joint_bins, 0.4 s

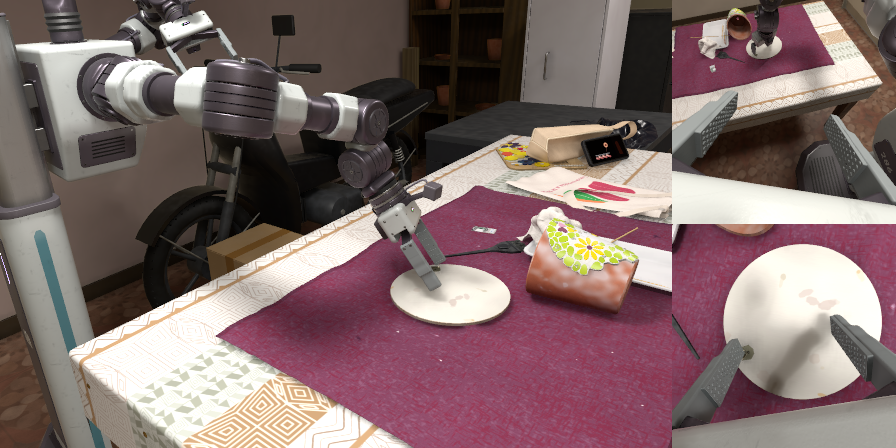R joints 45 95 -62 101 -61 -31 -31, 365 -685 40, 24 -50 -83, -84 -54 8, 104. L joints 103 22 -52 133 -61 13 -72, 300 -114 372, -7 -80 -59, -93 27 -26, 104. Torso joints 615. Camera -321 -1197 487, 61 69 -39, 73 -68 -5

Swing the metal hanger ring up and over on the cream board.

122 156 108 109 197 183 56 255 128 128 128 128 128 128 128 255 128
